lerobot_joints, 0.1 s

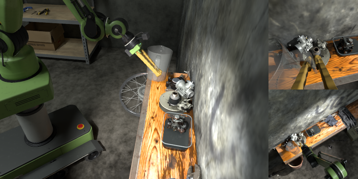R joints 42 20 149 -12 46 8, 528 -491 163, 40 -58 -71, -74 -66 12, 4. Torso joints 70. Camera -10 -1048 691, 46 62 -63, 81 -59 0
{"j1.pos": 42.2, "j2.pos": 20.4, "j3.pos": 148.9, "j4.pos": -11.9, "j5.pos": 46.0, "j6.pos": 8.1, "grip.pos": 4, "t1.pos": 69.9}

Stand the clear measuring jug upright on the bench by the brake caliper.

{"j1.pos": 39.8, "j2.pos": 23.2, "j3.pos": 151.7, "j4.pos": -5.5, "j5.pos": 45.6, "j6.pos": 8.6, "grip.pos": 0, "t1.pos": 69.9}
